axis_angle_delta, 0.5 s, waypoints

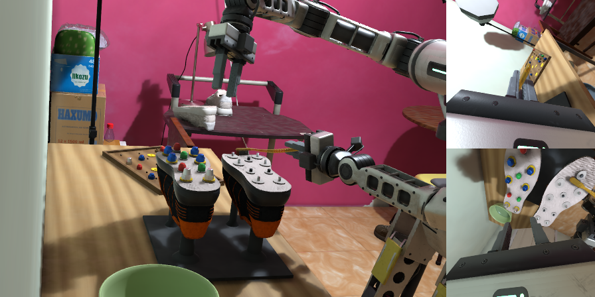R 603 -31 1137, 18 43 -88, -79 -47 -39, 40. L 404 -96 991, 33 -94 -9, -20 2 -98, 8. Base. Camera 920 1096 1350, -27 -92 -28, -96 24 12

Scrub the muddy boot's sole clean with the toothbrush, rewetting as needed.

right position: 0.1 0.0 -0.1; rotation: -0.12 0.91 -0.40 0.1
left position: 2.0 -0.2 -0.1; rotation: 0.18 0.98 -0.04 0.5; gripper: 0.0
base: 0.0 0.0 0.0
